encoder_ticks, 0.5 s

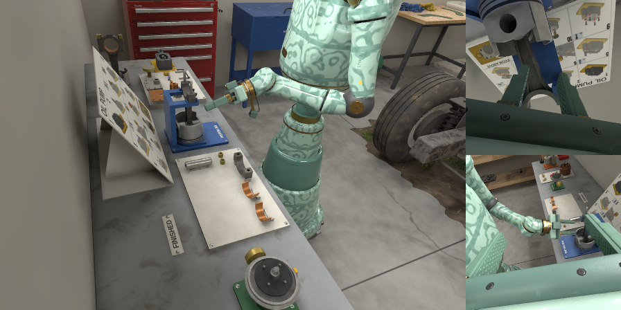R joints 59 42 -43 115 -84 79 -65, 364 -49 450, -17 90 -40, 98 21 6, 110. L joints -12 16 -27 113 -37 -58 51, 425 218 124, 91 24 -33, -5 87 49, 40. Torso joints 514. Base. Camera 460 1061 612, -12 -77 -63, -99 9 8
2719,2530,1563,3356,1088,2951,1313,110,1913,2225,1742,3333,1622,1383,2634,40,514,0,0,2048

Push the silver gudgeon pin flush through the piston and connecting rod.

2720,2530,1563,3356,1089,2951,1313,110,1942,2328,1699,3349,1730,1315,2448,40,513,0,0,2048
